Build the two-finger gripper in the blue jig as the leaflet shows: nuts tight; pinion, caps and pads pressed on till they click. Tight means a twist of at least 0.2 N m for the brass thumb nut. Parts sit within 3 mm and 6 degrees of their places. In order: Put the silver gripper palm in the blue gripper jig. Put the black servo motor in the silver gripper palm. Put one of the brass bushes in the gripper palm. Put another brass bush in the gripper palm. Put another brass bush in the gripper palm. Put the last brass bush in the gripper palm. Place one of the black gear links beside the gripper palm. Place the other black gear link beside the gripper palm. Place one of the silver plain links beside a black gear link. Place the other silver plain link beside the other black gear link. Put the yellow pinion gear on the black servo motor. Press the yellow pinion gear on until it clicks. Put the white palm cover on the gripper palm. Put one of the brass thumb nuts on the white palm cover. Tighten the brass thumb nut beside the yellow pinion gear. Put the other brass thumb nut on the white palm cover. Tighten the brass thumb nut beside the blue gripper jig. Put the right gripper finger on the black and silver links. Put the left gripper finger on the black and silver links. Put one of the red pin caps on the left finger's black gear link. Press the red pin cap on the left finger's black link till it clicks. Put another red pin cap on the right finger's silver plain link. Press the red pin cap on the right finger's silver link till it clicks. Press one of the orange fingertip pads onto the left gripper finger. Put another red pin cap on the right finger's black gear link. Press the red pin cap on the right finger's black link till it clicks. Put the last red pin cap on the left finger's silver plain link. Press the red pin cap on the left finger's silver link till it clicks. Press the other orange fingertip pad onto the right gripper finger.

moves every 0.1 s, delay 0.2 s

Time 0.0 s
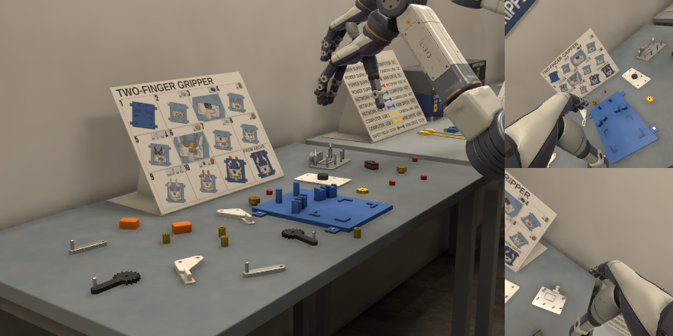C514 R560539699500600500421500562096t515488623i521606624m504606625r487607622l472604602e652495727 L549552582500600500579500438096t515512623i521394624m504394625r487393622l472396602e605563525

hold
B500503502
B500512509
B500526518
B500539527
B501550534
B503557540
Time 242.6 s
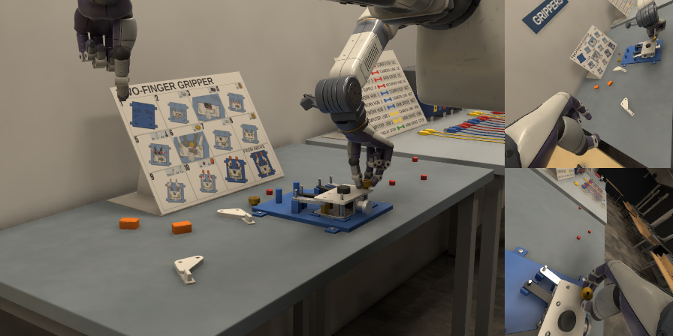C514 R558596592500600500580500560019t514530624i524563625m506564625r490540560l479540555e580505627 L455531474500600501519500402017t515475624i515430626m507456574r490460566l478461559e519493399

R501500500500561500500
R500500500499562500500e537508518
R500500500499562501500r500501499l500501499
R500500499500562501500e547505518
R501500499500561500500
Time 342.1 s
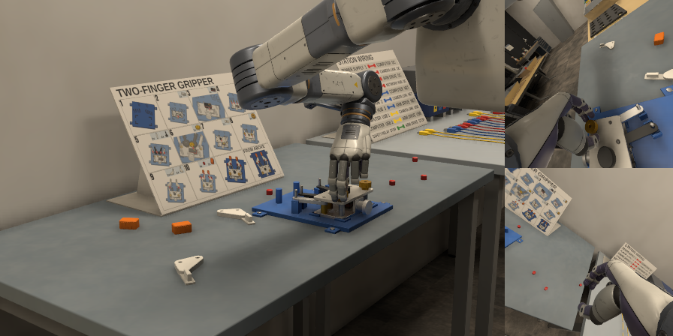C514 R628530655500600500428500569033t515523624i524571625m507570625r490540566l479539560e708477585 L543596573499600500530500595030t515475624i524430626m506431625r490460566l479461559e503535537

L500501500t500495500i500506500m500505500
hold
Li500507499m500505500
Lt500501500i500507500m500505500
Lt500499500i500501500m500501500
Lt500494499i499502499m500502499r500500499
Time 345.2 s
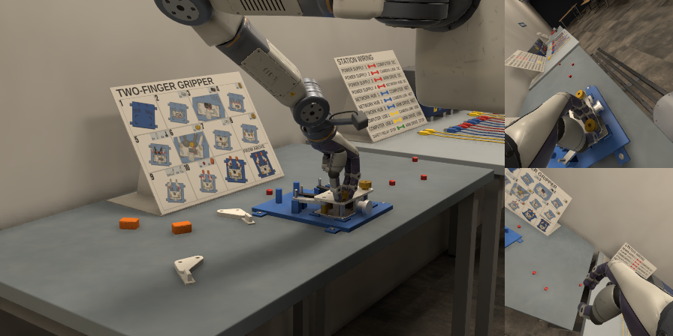C514 R628530655500600500428500569033t515523624i524571625m507570625r490540566l479539560e708478585 L543597572499600500431500428018t517470624i524438625m506436625r490457556l478458551e476496517

hold
hold
L499500501500500500500
hold
Lt498495498i500503499m500503499
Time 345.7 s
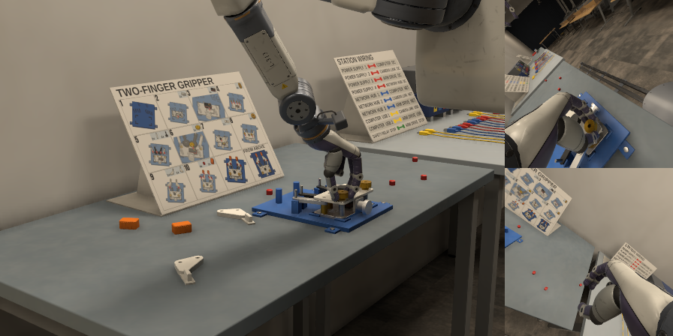C514 R628530655500600500428500569033t515523624i524571625m507570625r490540566l479539560e708478585 L543597573501600500418501443018t515470624i524438625m506437625r490457556l478458551e486483529

Lt501500500i500501500m499500500
Lt500502500i500498500m500498500
Lt500504500i500496500m500495500
Lt499504500i500496500
Lm500497500
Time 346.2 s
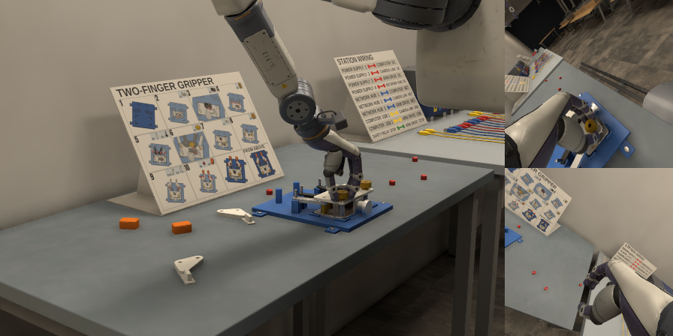C514 R628530655500600500428500569033t515523624i524571625m507570625r490540566l479539560e708478585 L543597573500600500418500443022t516472624i524436625m505435625r490457556l478458551e486483529

Li499497500r500502503l501502502
Lm501499500r500502506l501502505
Lr500501504l500501504
L500499500r500499505l500501502
L500499500500496500500l500500502
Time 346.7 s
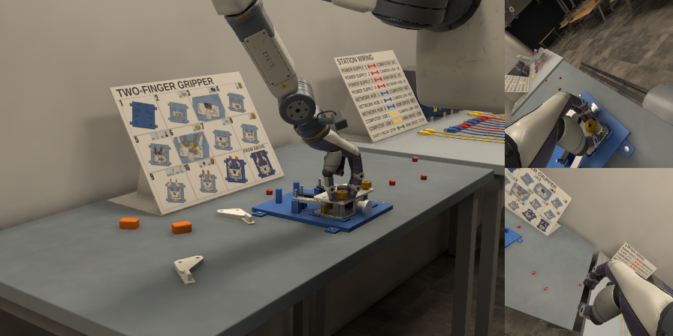C514 R628530655500600500428500569033t515523624i524571625m507570625r490540566l479539560e708478585 L543597573500600500418500443030t515476624i523431625m506431625r490459560l479460554e486483529

L501498500500487500500r500500503
L502498500500475500500l500500502
L501498499499464500500r500501502l500500502
L499499499500457500500e472588437
L497500500500453500500l501500502
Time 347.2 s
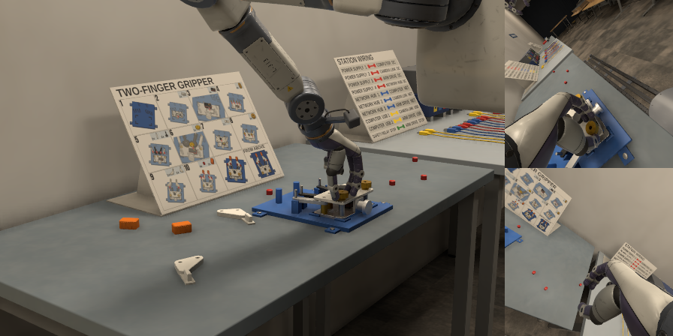C514 R628530655500600500428500569033t515523624i524571625m507570625r490540566l479539560e708478585 L544596573500600500428500431030t515476624i523431625m506431625r490459564l478461557e479490522

L498501500501456500500
L499502501501465501500
L501502501501478501500
L501501501501489501500
hold
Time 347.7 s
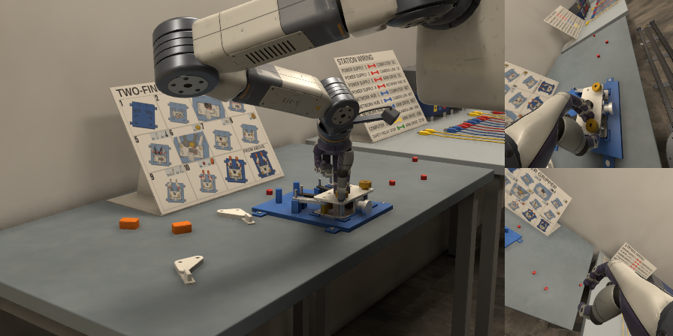C514 R628530655500600500428500569033t515523624i524571625m507570625r490540566l479539560e708477585 L543596573500600500492500400030t515476624i523431625m506431625r490460566l479461560e474523502

L500500500500500500500
hold
hold
L501501500t500495500i500505500m500505500
hold
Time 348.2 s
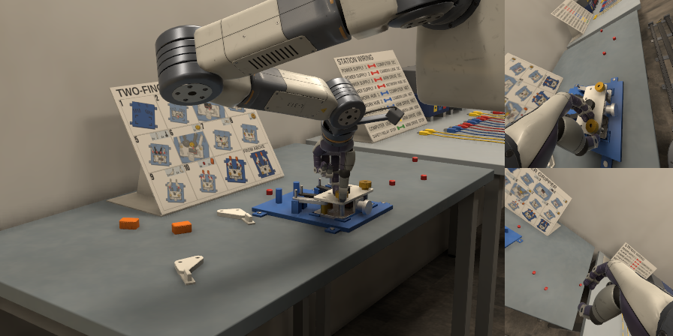C514 R628530655500600500428500569033t515523624i524571625m507570625r490540566l479539560e708477585 L543596573500600500498500400030t515476624i523431625m506431625r490460566l479461560e475526503

L501501500t500495500i500505500m500505500
Lt500501500i500505500m500505500
Lt500501500i500506500m500501500
Lt500492498i500503499m500503499
Lt502477493i499508497m499509496r500500498l500500498
Lt504466487i498513494m499514493r500500497
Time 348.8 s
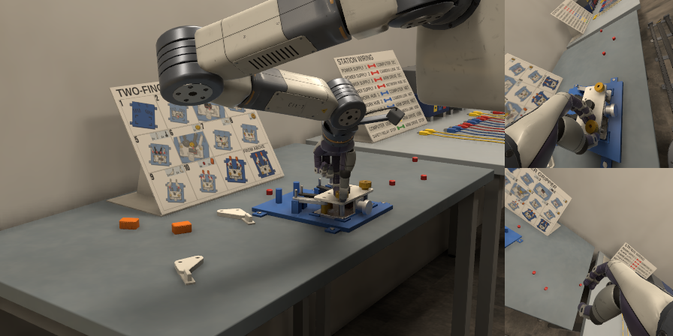C514 R628530655500600500428500569033t515523624i524571625m507570625r490540566l479539560e708477585 L543597573500600500497500400022t515474625i524437626m506437626r490460566l479461560e475526503

Lt502474491i498511496m499511495l501500497
Lt502474491i498513496m500512495r500500497
L500500501500504500500t502474490i498514495r500500497l501500497
L500500501500508500500t502473489r500500497
L500500500500514500500t503469487i497515494m499514493r500500497l500500498
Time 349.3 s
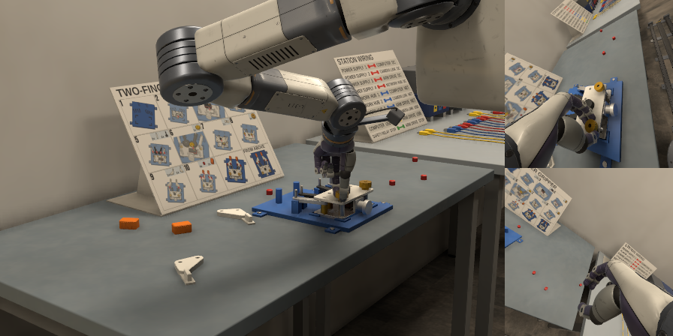C514 R628530655500600500428500569033t515523624i524571625m507570625r490540566l479539560e708477585 L543597573500600500497500400017t516470624i524438625m506438625r490460562l480461556e475527503

L500500500500518500500t502466485i496517494m499515493r500500497l500500498
L500500501500522500500t502465484i496518493m499516492l500500498
L500500501500524500500r499499498l500499498
L500500500500525500500t499466485
L500500500500525500500
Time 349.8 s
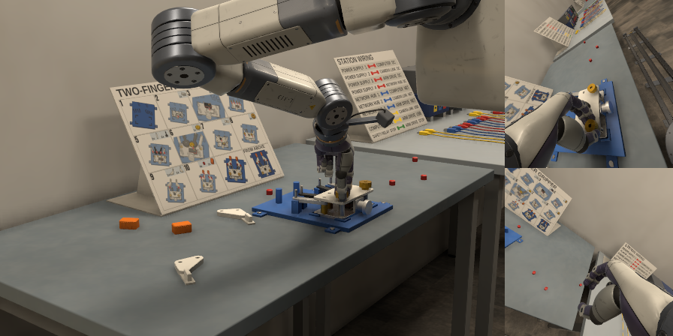C514 R628530655500600500428500569033t515523624i524571625m507570625r490540566l479539560e708477585 L543597573500600500475500403016t519469624i523437625m505439625r491460558l479461553e473520503

L501500501500525500500t495467485i498519492m501515493r500498499l500499499
L501500500499525499500
L501500500499523499500t494467485i498520492m501513494l500499499
L501500500500521500500
L501500500500517500500t492467484
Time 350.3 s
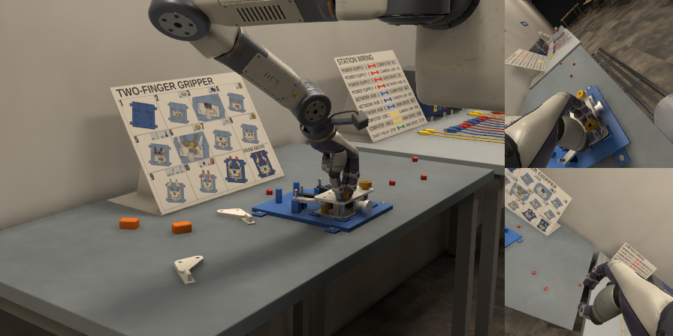C514 R628530655500600500428500569033t515523624i524571625m507570625r490540566l479539560e708477585 L543597573500600500435500424015t521468624i522437625m504441624r490458556l478459551e474502512

L500500500500513500500
L500500500500508500500
Lt490467484
hold
hold
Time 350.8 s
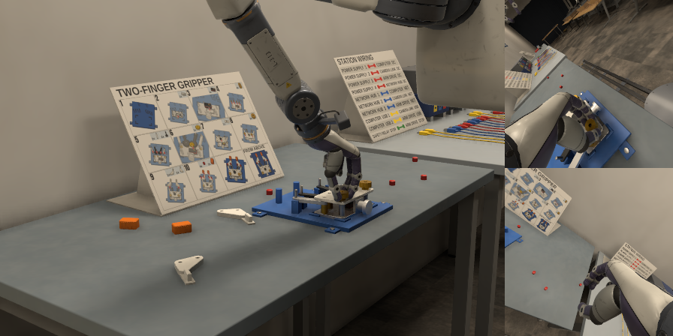C514 R628530655500600500428500569033t515523624i524571625m507570625r490540566l479539560e708477585 L543597573500600500420500440015t521468624i522437625m504441624r490457556l478458551e484485527

Lt489467484
hold
hold
Lt490471487i499517494m502511495
Lt495488496i500507498m501505498
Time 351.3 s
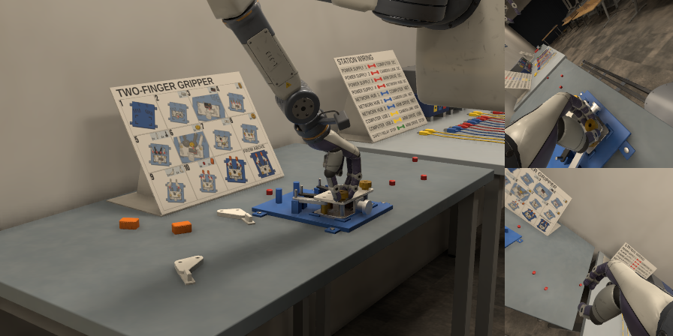C514 R628530655500600500428500569033t515523624i524571625m507570625r490540566l479539560e708477585 L543597573500600500420500440015t520469624i522437625m504441624r490457556l478458551e484484528

Lt501500500i499499500m499500500
Lt501502500i499497500m499497500
Lt500503500i499496500m499495500
Lt497505500i500494500m501492500r500500503l500501503
Lt496505500i501497500m502493501r500501504
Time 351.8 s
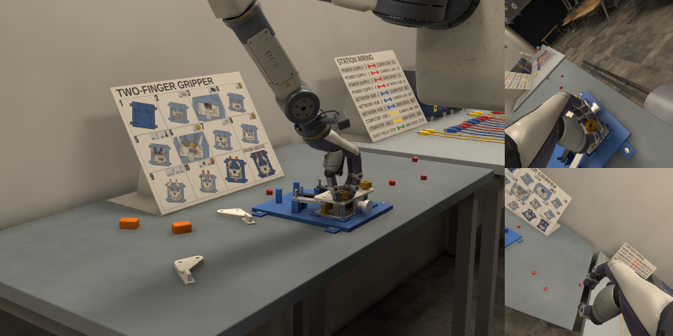C514 R628530655500600500428500569033t515523624i524571625m507570625r490540566l479539560e708477585 L543597573500600500420500440021t521472624i523434625m504438624r490457556l478458551e484484528

Lt496502500r500503504l501502506
Lr500502505l500501503
Lr500501505l500500503
L500499500500499500500r500499503l500500502
L501498500500493500500t499500500r500500502
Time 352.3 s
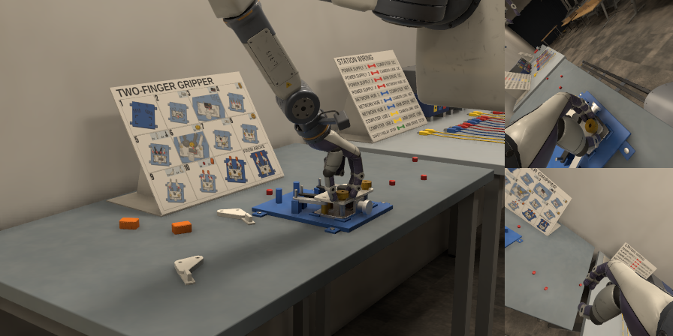C514 R628530655500600500428500569033t515523624i524571625m507570625r490540566l479539560e708477585 L543597573500600500420500441030t516476624i523430625m506431625r490460563l478460556e485484528

L501498500500484500500r500500502l501500502e472536465
L501498499500472500500
L499498499500462500500l500500501
L498499499500455500500
L498500500501452500500
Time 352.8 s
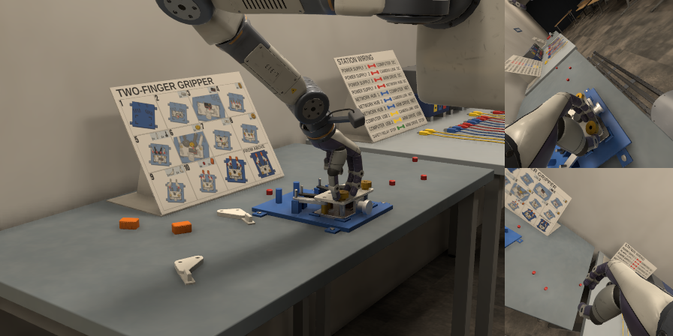C514 R628530655500600500428500569033t515523624i524571625m507570625r490540566l479539560e708477585 L544596573500600500437500422030t515476624i523430625m506431625r490460566l479460559e476496517

L500501501501459500500
L501502501501468500500e510534498
L501502502500482501500
L501501501500492501500
hold
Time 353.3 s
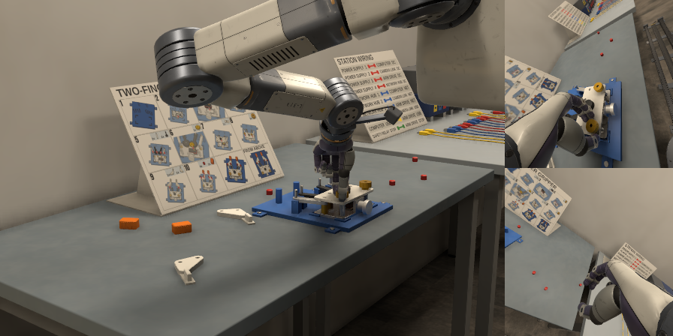C514 R628530655500600500428500569033t515523624i524571625m507570625r490540566l479539560e708477585 L543596573501600500498500400030t515476624i523430625m506431625r490460566l478461559e475527501

hold
hold
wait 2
L500501500
hold
hold
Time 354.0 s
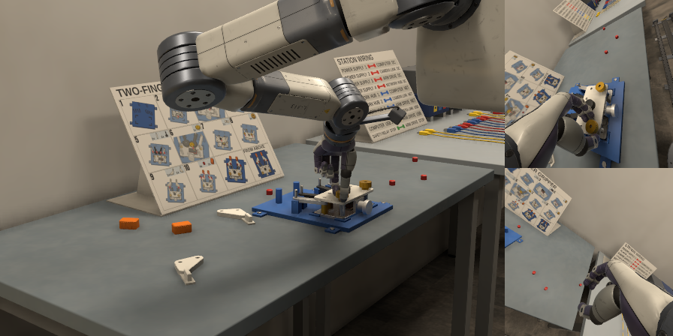C514 R628530655500600500428500569033t515523624i524571625m507570625r490540566l479539560e708477585 L543596573500600500501500400030t515476624i523430625m506431625r490460566l478461559e476529502

hold
Lt500496500i500505500m500505500
L500501500
Lt500496500i500505500m500505500
Lt500501500i500505500m500505500
Li500506500m500505500
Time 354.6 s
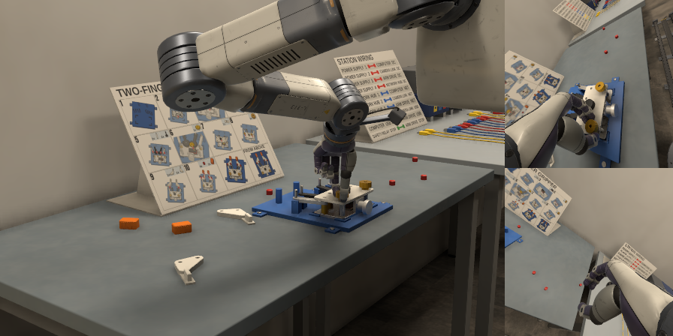C514 R628530655500600500428500569033t515523624i524571625m507570625r490540566l479539560e708477585 L543597573500600500501500400023t515473624i523435626m506435625r490460566l478461559e476529502

Lt500499500i500501500m500501500
Lt501485497i499506498m500506497r500500498l501500499
Lt503472491i498512495m500511494r500500497l501500497
Lt504464485i497518493m499516492r500500497
Li497517493m499516492r500500497l501500497
L500500500500504500500t505465485i497519493m500517492r500500497
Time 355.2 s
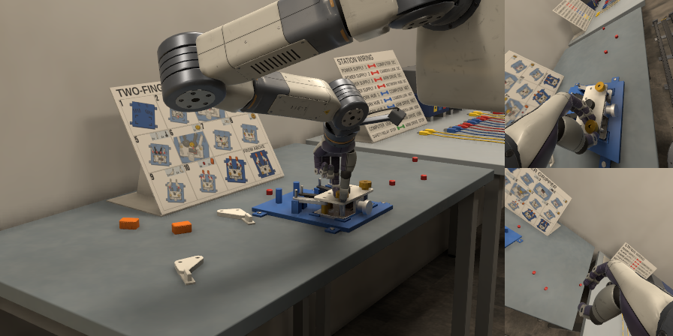C514 R628530655500600500428500569033t515523624i524571625m507570625r490540566l479539560e708477585 L543597573500600500501500400019t515472624i524438626m506439625r490460565l479461559e476529502

L500500500500509500500r500500497l500500498
L500500500500515500500r500500497l500500498
L500500500500519500500
L501500500500523500500r500499497l500499498
L501500499500526500500
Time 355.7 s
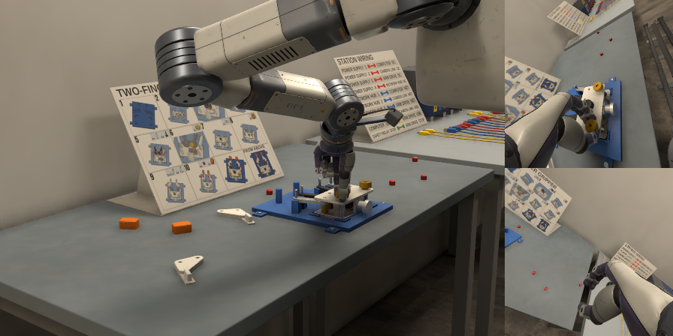C514 R628530655500600500428500569033t515523624i524571625m507570625r490540566l479539560e708477585 L543597573500600500491500400016t517471624i525439626m508440625r490460560l479460554e475526502

L502500499500527499500t499465484i496519492l500499498
L502501499499527499500t496465484m498513493r499499499
L502501498499526500500
L502500498500524500500t492465485i497520492m499511495r499499499l500499499
L502500498500519500500
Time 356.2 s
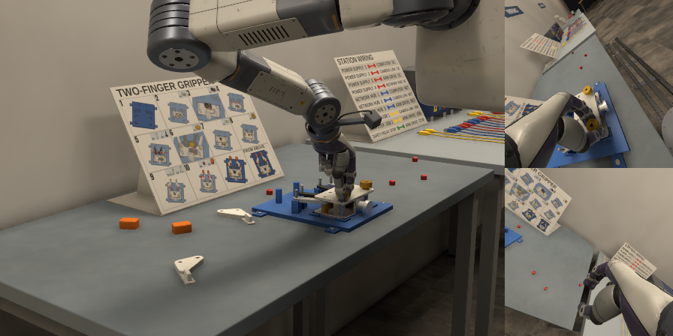C514 R628530655500600500428500569033t515523624i524571625m507570625r490540566l479539560e708477585 L543597573500600500452500412015t524470624i523438626m507443624r490459557l479459551e473512506

L501501499499514500500t488467484i498522491m500509495r500498499
L502500498499509500500
L502500498t484467485m500508496
hold
Lt483468484
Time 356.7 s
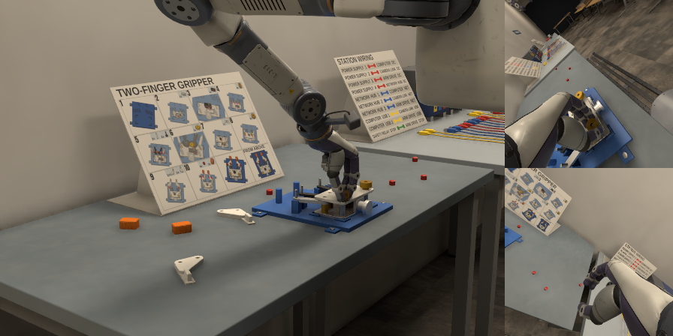C514 R628530655500600500428500569033t515523624i524571625m507570625r490540566l479539560e708477585 L543597574500600500430500429013t527468623i523437626m505445623r490457556l478458550e476496517

hold
Lt491483495i498511497m500505498
Lt501500500i500501500m500501500
Lt500502500i500498500m500498500
Lt499504500i500496500m500495500
